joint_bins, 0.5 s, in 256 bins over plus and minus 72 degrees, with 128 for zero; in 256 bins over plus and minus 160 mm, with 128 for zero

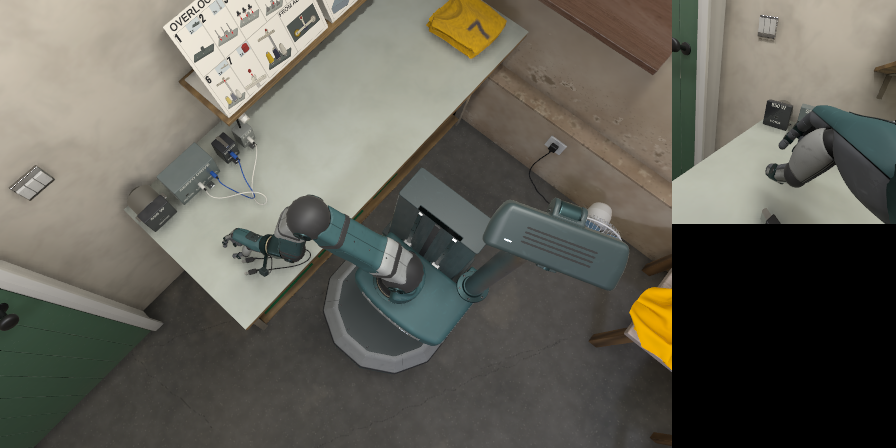R joints 66 38 136 -61 34, 303 -460 77, 53 -35 -77, -7 -93 37, 16, tips 16 24 124, 15 68 125, 7 43 74. Torso joints 612. Base. Camera 372 73 1583, -22 -21 -95, -66 75 -2

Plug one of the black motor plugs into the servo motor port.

134 146 135 94 170 43 128 128 128 128 128 128 128 128 128 128 128 128 128
